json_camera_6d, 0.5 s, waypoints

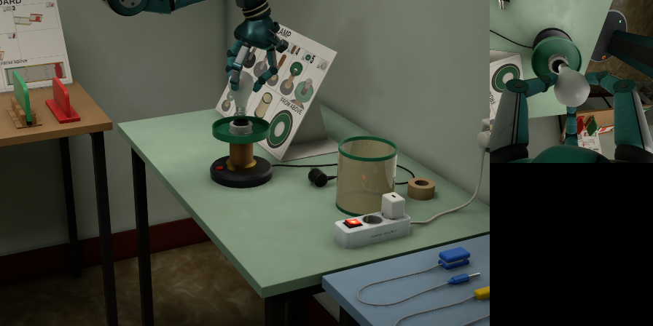R -6 -183 1846, -28 89 35, -95 -22 -22, 52, tips 0 -33 152, 30 17 152, -31 18 152. Base. Camera 1605, 0 -92 -40
{"arm": {"position": [-0.006, -0.183, 1.846], "rotation": [0.120, 0.391, -0.913, -0.951, -0.217, -0.218], "gripper": 0.052, "thumb": [0.000, -0.033, 0.152], "index": [0.030, 0.017, 0.152], "middle": [-0.031, 0.018, 0.152]}, "base": [0.000, 0.000, 0.000]}

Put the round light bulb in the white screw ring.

{"arm": {"position": [-0.006, -0.185, 1.857], "rotation": [0.206, 0.389, -0.898, -0.939, -0.178, -0.293], "gripper": 0.037, "thumb": [0.000, -0.023, 0.149], "index": [0.015, 0.013, 0.147], "middle": [-0.015, 0.010, 0.147]}, "base": [0.000, 0.000, 0.000]}
